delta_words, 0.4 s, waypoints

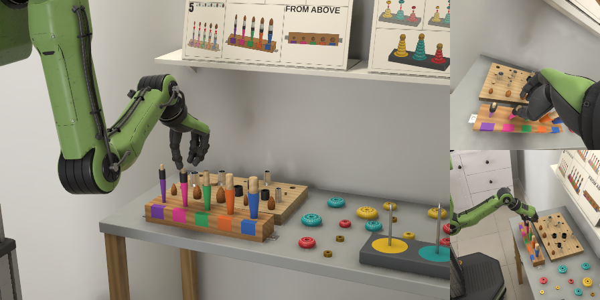R -105 557 1611, -10 99 10, 71 0 70, 24, tips 14 27 124, 24 66 125, 6 66 125, -10 41 61. Base. Camera 707, -1 31 95, 100 3 0

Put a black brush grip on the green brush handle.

R right 78 down 3 away 30 tipnear 2 cw 6 tipright 2 open 5t501497500i500503500m500502500r500499505 B500500500
